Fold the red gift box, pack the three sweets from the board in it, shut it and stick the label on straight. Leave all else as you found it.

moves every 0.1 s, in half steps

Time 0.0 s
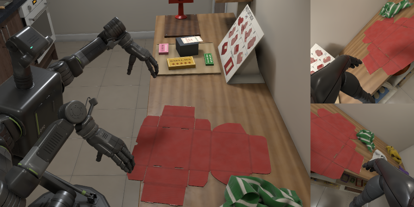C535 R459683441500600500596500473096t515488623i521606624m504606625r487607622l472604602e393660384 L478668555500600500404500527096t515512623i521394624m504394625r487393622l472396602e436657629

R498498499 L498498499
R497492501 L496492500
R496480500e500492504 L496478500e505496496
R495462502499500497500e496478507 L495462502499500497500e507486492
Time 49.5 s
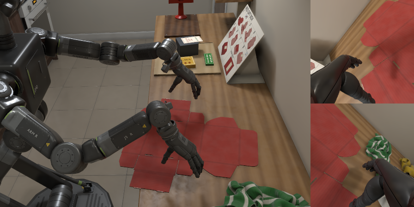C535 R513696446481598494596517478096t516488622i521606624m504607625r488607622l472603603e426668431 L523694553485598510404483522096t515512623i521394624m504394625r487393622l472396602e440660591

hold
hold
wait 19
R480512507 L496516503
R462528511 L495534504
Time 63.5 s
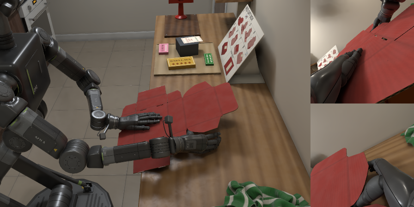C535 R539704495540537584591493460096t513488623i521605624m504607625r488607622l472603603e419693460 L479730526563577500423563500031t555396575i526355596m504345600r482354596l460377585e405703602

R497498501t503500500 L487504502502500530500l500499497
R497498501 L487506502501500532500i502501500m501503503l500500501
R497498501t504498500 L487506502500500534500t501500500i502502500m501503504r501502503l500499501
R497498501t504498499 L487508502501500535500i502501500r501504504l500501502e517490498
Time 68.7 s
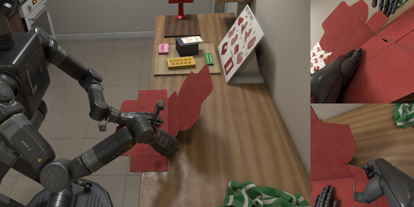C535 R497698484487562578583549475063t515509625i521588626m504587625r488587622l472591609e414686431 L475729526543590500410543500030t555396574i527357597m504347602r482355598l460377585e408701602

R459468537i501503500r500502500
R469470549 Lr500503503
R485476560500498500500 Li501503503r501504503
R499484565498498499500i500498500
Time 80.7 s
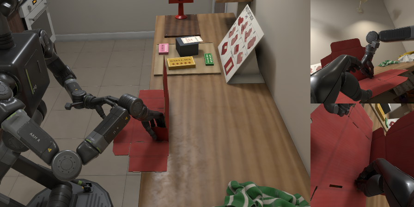C535 R490711503526594478540510591000t514536624i522549624m504549624r488549621l473548609e420683437 L447703522563549440443582507065t515491624i521411626m504410625r487411621l472409608e368707623

L541564475497502496500t500504500
L562530482499500502500t500507500
L549482493499500511500
L523450499497500519500e549486515
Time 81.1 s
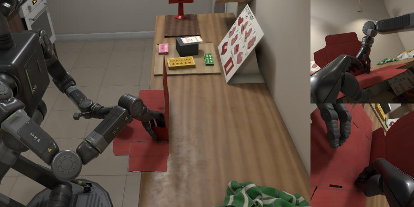C535 R491711504526594478540510591000t514536624i522548624m504549623r488548621l473548609e420683437 L456710518562549438442581506068t515495624i521412626m504411625r487411621l472410609e371710616

L512436502497500523500
L524438502497498526500
L538444500496498525500t500496501
L549452502495496527500t501494501
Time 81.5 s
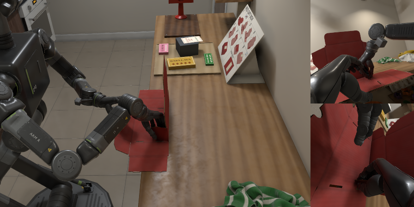C535 R491711504526594478540510591000t514536624i522548624m504549623r488548621l473548609e420683437 L460698519554556437430571503074t514500624i521412626m504411625r487411621l472410609e385705620

L556464506492490527500t501492501
L563476509491484529500t502489501e563480484
L566490513490480531500t502488501e553486479
L569500515488478530500t501487500e542492473
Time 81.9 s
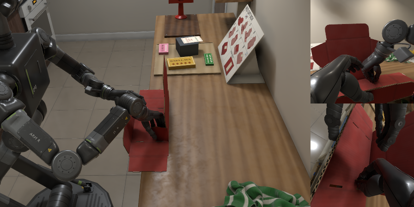C535 R491711504526594478540510591000t514536624i522548624m504549624r488549621l473548609e420683437 L471694520548562438417556492074t516500624i521412626m504411625r487411621l472410609e398701617

L567512516489476524500t500486500e525502466
L566522517492474519500e516508463
L559534516496472511500t499489500e506514460
L550542516500472504500
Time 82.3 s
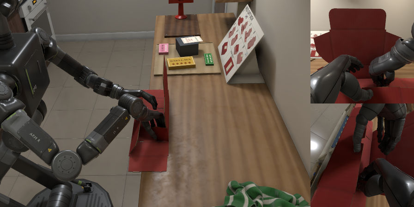C535 R491711504526594478540510591000t514536624i522549624m504549624r488549621l473548609e420683437 L482697523549565442413543475067t517493624i521412626m504411625r487411621l472410609e402702610

L536540513502478501500t497492500
L524536511502484501500
L523542508504486502500t493490500
L525546504504486500500t490489500
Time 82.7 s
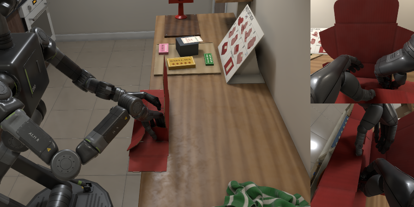C535 R490711503526594478540510591000t514537624i522549624m503549624r488549621l473548609e420683438 L486700526554565447416541465070t524496624i521412626m504411625r487411621l472410609e400704606

L522540501
L514530499505496498500t487488501
L499504490507510495500t486488501
L480476482507522492500t484488501e507484533
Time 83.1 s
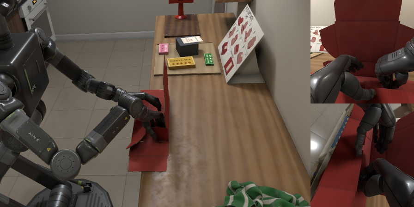C535 R491711503526594478540510591000t514536624i522548624m504549624r488549621l473548609e420683438 L485701525552566446415540467066t523493625i521412626m504411625r487411621l472410609e401704607

L457460479506530485500t482490499e503480545
L443458487504530489500t487494499
L451456510494518511500t492499499
L467452535481506535500t497502499
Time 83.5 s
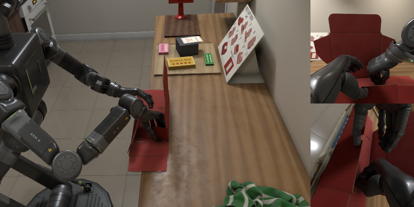C535 R491711503526594478540510591000t514536624i522548624m504549623r488548620l473548609e420683437 L476692523543565438411542482059t506485624i521412626m504411625r487412621l472410609e402700616

L470458554476498548500t499503499
L464468567476498553500t505506500e500456566
L456476576478500554500t509507501
L453480582477502551500t509506501
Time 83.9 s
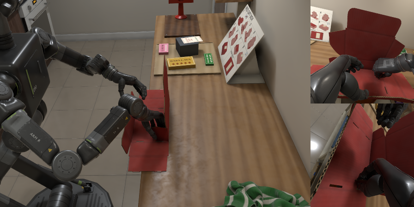C535 R491711504526594478540510591000t514536624i522548624m504549623r488548620l473548609e420683437 L468685535521565427403506477064t509491624i521412626m504411625r487412621l472410609e402692628

L450486584477502551500
L450492584477500551500
L451504585478498549500t501501500
L453518586478498545500
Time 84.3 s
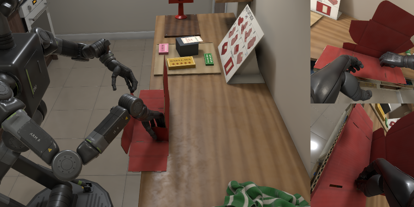C535 R491711504526594478540510591000t514536624i522548624m504549623r488548620l473548609e420683437 L458683550503557418406473478067t514494624i521412626m504411625r487412621l472410609e391680645

L456528585479496543500
L461526579482496538500
L476514548489498524500
hold
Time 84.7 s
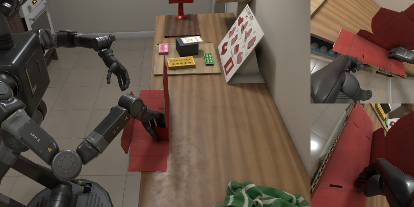C535 R491711504526594478540510591000t514536624i522548624m504549623r488548620l473548609e420683437 L448687566491545411418446481068t515494624i521412626m504411625r487412621l472410609e375666658

hold
L505502496
hold
L505500491502500496500
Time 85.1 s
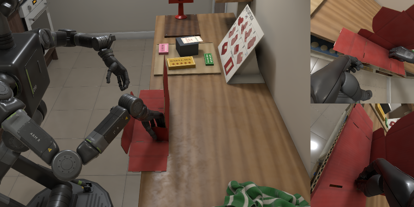C535 R491711504526594478540510591000t514536624i522548624m504549623r488548620l473548609e420683437 L448687567490544411419445482068t515494624i521412626m504411625r487412621l472410609e374666658

R498530495 L508496468510504478500
L510490444517506459500
L513486430521508450500
L514486428521508445500
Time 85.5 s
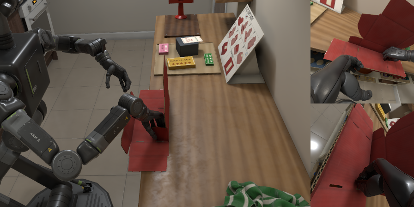C535 R491711504526594478540510591000t514536624i522548624m504549623r488548620l473548609e420683437 L449685557500555417406471481068t515494624i521412626m504411625r487412621l472410609e379674653

L513488430521508445500
L512488432521508445500
L513488430520508447500
L512488432520508447500
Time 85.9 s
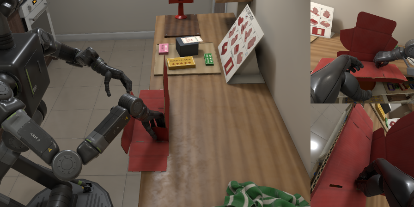C535 R491711504526594478540510591000t514536624i522548624m504549623r488548620l473548609e420683437 L452683543518563425402511486068t515494624i521412626m504411625r487412621l472410609e386688641

L512490432521508445500
L512490432521508445500e514550437
L512492432520506447500e510542439
L515496431520506447500
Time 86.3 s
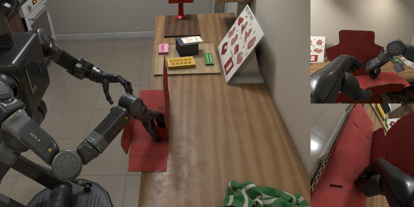C535 R491711504526594478540510591000t514536624i522548624m504549623r488548620l473548609e420683437 L455681530539563432413549495068t515494624i521412626m504411625r487412621l472410609e389698628

L522514435517506452500
L532538442515506460500
L541568458508504477500
L547578476503500495500
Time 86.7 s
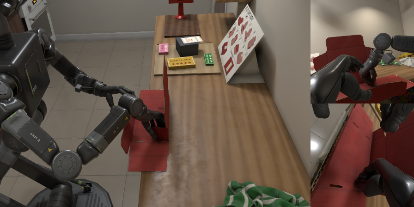C535 R491711504526594478540510591000t514536624i522548624m504549623r488548620l473548609e420683437 L461690519550558436426567503068t515494624i521412626m504411625r487412621l472410609e387705618

L557548495495490513500e513508475
L565508506491482525500e544496474
L568492512488478530500e552494471
L569500515488478530500e541498466
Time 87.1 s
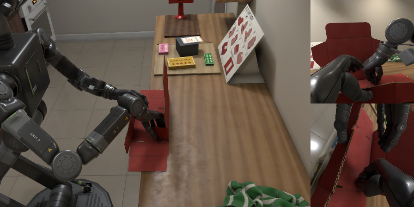C535 R491711504526594478540510591000t514536624i522548624m504549623r488548620l473548609e420683437 L473694520548562438417554490070t516496624i521412626m504411625r487412621l472410609e392706613

L568512517490476527500e529504459
L565520515491474520500t499497500e518506455
L556532514496472511500e504512455
L549538515500474504500t498495500
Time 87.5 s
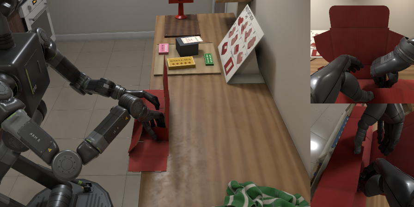C535 R491711503526594478540510591000t514536624i522548624m504549623r488548620l473548609e420683437 L484697523549565442413543475071t517498624i521412626m504411625r487412621l472410609e396707604

L534540512501480503500
R498530495 L525538509502484501500t496492500
L522542505504486500500t493489500
L525548504504486500500t491488500
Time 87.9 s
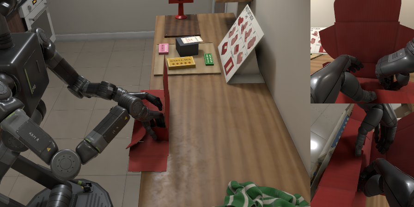C535 R490711503526594478540510591000t514536624i522549624m503549624r488549621l473548609e420683438 L487701526554566447416541465075t524501624i521412626m504411625r487412621l472410609e395709600

L525546500t489486500
Lt488485501
Lt483484500
Lt482483500
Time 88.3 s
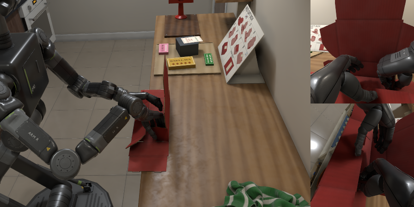C535 R491711503526594478540510591000t514536624i522549624m503549624r488549621l473548609e420683438 L487702527552566446415538464075t527501624i521412626m504411625r487412621l472410609e395709600

Lt480481500
L515528490509496491500t479480499
R498532495 L505512487509502491500t480479499
L497494485507510490500t479479499
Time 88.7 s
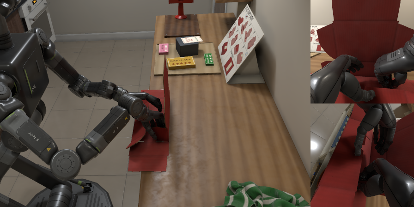C535 R491711503526594478540510591000t514536624i522548624m504549624r488548621l473548609e420683438 L486701524550566444413539469069t520496624i521412626m504411625r487412621l472410609e396709601

L491480488506514489500t478480498
L485474494503514490500t481482497e504490530
L478478495502514492500
L474484493502514492500t492495498
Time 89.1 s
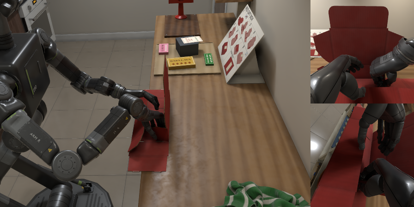C535 R491711503526594478540510591000t514536624i522548624m504549624r488548620l473548609e420683437 L482696523547565440412542478053t501480622i521412626m504411625r487412621l472410609e397707606

L473486492503514490500t500501500
L471488491506514489500t503505501
R498534495 L471492491506514489500t505509502
L471494491507512488500t507510502
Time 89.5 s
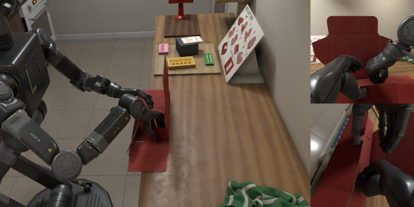C535 R491711503526594478540510591000t514536624i522548624m504549623r488548620l473548609e420683437 L476694521546564438414549487059t504485623i521412626m504411625r487412621l472410609e395706610

L470496493506512485500t507509502
L470498493506512485500t505508501
L470502493506512485500t506506501
L477494505499506502500t506503500e496490525
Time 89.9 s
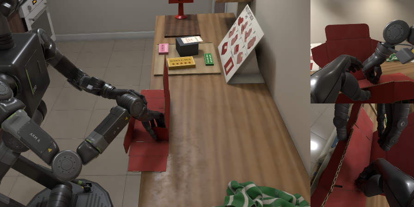C535 R491711503526594478540510591000t514536624i522548624m504549623r488548620l473548609e420683437 L469693520547562437419558496068t511495625i521412626m504411625r487412621l472410609e391706613

L485482528490498531500t505501500
L489472549481492551500
L484472562479490559500
L477474572478492561500
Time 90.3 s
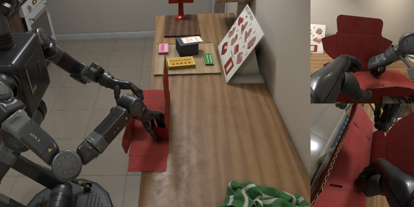C535 R491711503526594478540510591000t514536624i522548624m504549623r488548620l473548609e420683437 L465688530529566431405527486068t515495625i521412626m504411625r487412621l472410609e394701620

L474474577477494558500
L472476580476494557500e494446574
L472478580476494557500
L471488587476494557500
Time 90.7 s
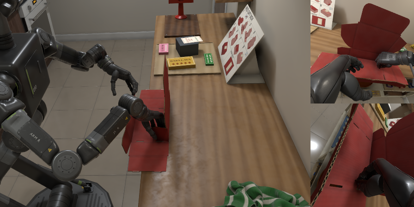C535 R491711503526594478540510591000t514536624i522548624m504548623r488548620l473548609e420683437 L457683546506561421403485481068t515495625i521412626m504411625r487412621l472410609e393691635

L471504591476494557500
L472518598477494556500
L471526600477496551500
L480524575482496538500
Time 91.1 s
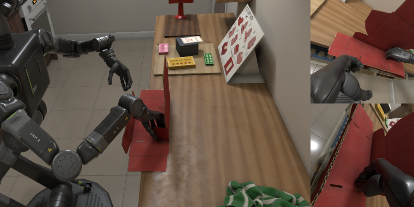C535 R491711503526594478540510591000t514536624i522548624m504548623r488548620l473548609e420683437 L451685563491548413414452482068t515495625i521412626m504411625r487412621l472410609e379679650

L492512536
hold
L505500496
hold
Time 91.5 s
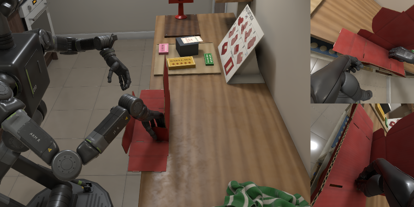C535 R491711503526594478540510591000t514536624i522548624m504548623r488548620l473548609e420683437 L449687568489544411419444483068t515495625i521412626m504411625r487412621l472410609e375676653

hold
L505506498501500503500
R498532495 L512530502497500510500
R498530495 L524556506492498514500
L540564506492498514500
